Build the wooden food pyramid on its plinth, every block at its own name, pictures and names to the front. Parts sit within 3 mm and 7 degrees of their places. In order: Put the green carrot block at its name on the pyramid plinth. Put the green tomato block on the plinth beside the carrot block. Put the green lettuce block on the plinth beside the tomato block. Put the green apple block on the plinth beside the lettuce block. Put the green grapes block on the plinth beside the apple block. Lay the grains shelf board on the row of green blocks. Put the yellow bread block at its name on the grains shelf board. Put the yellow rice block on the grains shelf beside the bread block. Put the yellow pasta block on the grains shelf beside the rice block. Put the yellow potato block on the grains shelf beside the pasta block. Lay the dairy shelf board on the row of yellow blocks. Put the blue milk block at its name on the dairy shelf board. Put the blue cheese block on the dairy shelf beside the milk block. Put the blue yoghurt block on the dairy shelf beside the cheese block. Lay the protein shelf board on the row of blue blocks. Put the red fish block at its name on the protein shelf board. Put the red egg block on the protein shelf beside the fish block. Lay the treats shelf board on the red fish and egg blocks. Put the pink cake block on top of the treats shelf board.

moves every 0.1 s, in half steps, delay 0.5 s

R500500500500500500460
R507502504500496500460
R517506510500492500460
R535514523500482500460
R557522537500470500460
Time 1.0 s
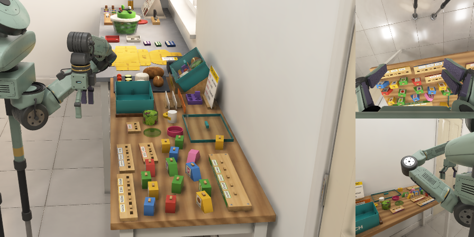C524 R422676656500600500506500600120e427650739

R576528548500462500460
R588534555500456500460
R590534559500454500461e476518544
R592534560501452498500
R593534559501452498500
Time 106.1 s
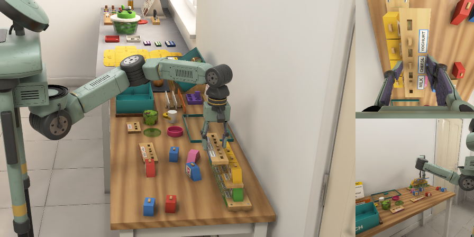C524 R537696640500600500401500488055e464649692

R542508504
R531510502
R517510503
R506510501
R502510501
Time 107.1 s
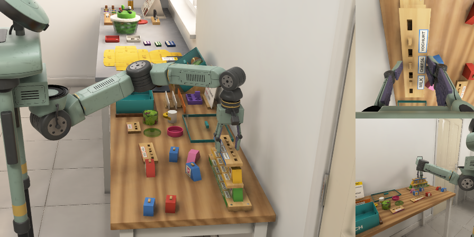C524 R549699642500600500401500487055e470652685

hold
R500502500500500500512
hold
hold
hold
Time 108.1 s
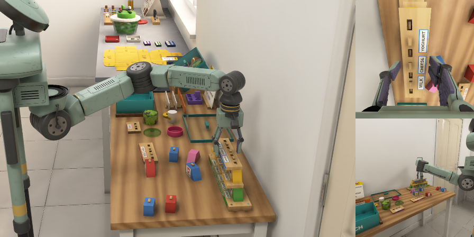C524 R549702642500600500401500487067e470654685

R426484448500506500500
R415498439499508502500
R413506438499508502500
R413512438499506502500
R412518437501506503500
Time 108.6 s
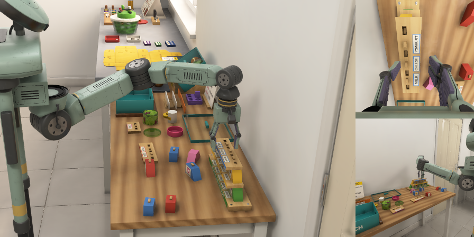C524 R544696639500600500401501488067e469651686

R415522439499508502500
R416524438499508502500
R413526438499506502500
R413526438499506502500
R415526439499508502500
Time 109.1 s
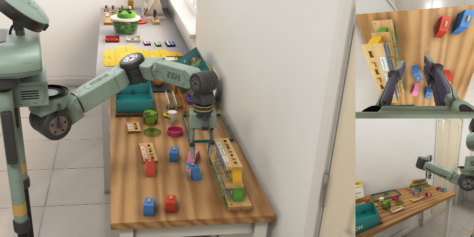C524 R522697623501600500400501494044e464647691

R417526440499508502500e522518478
R424532445499506502500e531534476
R437542453499504502500e531536476
R457544467
R475536483500502500500
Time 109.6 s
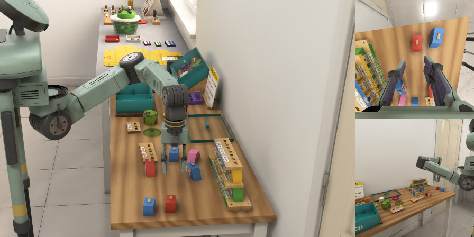C524 R500703607500600500400500501044e464646690

R490524494
hold
hold
hold
R500510500499502502500
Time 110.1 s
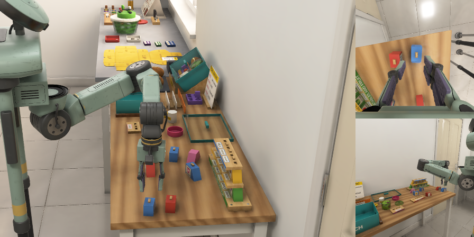C524 R484713595500600501400500505044e471652684

R502524501
R502538501500502500500
R500544500
R498544499
R500536500
R500522500
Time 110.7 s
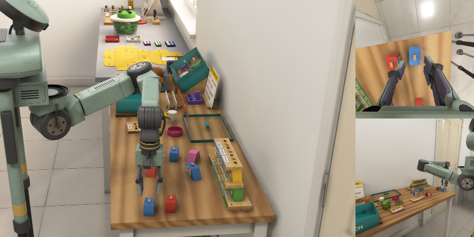C524 R483716594500600500400500506044e471653684

R500514500
hold
R500502500
R500500500500500500460
R500500500500500500460
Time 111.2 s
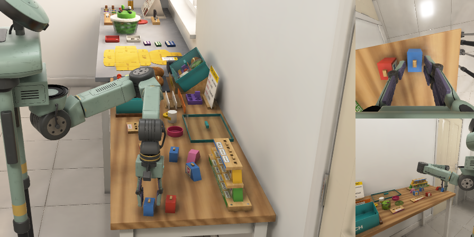C524 R483726594500600500400500507044e473658684

R500500500500500500460
R500500500500500500460
hold
hold
hold
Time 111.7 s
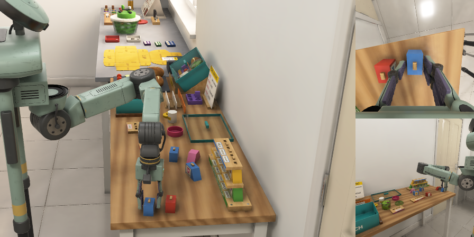C524 R483728594500600500400500507044e473659684

hold
hold
hold
R500486500
R500468500
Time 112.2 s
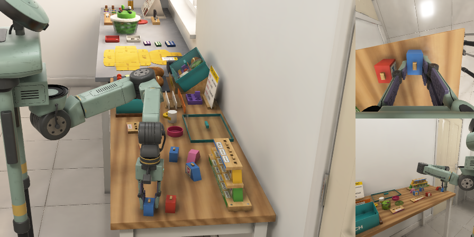C524 R483728594500600500400500507031e473659684

R500440500
R503416502
R517406515500498500500
R534412532500496500500
R555438552500494500500
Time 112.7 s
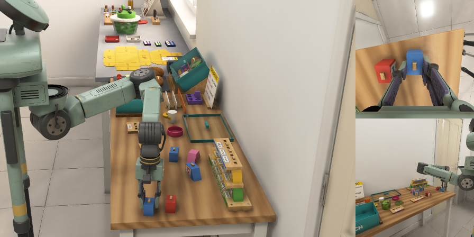C524 R483727594500600500400500507031e473659684

R572460567500494500500
R585472577500494500500
R585476579500494500500
R583478578501492498500
R582480577503492499500
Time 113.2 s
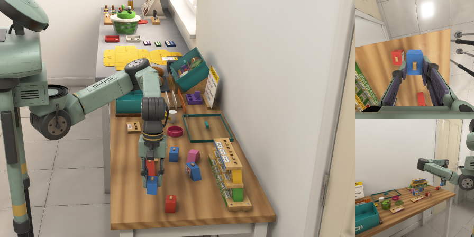C524 R487707598500600500400500506031e469650686

R583480576503492499500
R585480577501494498500
R583480578501494498500
R585480579501492498500
R583482576501492498500
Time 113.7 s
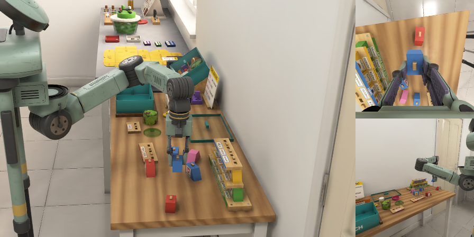C524 R507698617499600499400499500031e463651695

R583482576501492498500
R579486574501494498500
R571488564502494497500
R552492545
R535494531
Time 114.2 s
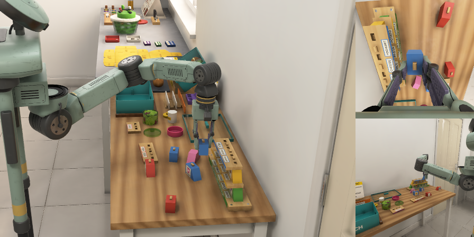C524 R529693637499600499400499493031e462651695

R516498512501498498500
hold
hold
hold
R499508502
